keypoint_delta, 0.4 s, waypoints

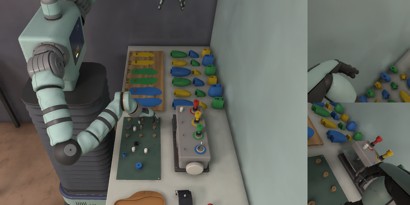R -27 908 798, 1 100 0, 96 0 27, 40, tips 13 14 104, 20 67 106, 5 66 105. L 76 526 1139, 0 100 0, -100 0 1, 81, tips 13 10 103, 18 -89 104, 3 -90 105. Base. Camera 1873, 0 70 72, 100 0 0

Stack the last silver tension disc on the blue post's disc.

R406570573510499491492499512t500499500i500498500m500498500 L500500500 B500500500
